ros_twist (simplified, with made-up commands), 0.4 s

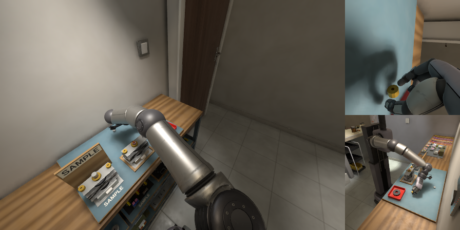R 584 -279 40, -50 -31 -81, 52 -85 0, 17, tips 13 19 104, 13 60 105, 5 37 62, -9 34 55. Base. Camera 113 -58 584, 54 -51 -67, -69 -73 0

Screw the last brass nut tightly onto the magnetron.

twist: {linear: {x: 0.000, y: 0.000, z: -0.008}, angular: {x: 0.02, y: -0.01, z: -0.06}}
gripper: {position: 0.013}
thumb: {thumb_x: -0.001, thumb_y: 0.008, thumb_z: 0.000}
index: {index_x: 0.000, index_y: -0.008, index_z: 0.000}
middle: {middle_x: 0.000, middle_y: 0.000, middle_z: 0.000}
ring: {ring_x: 0.000, ring_y: 0.000, ring_z: 0.000}
cmd_vel: {linear: {x: 0.000, y: 0.000}, angular: {z: 0.000}}
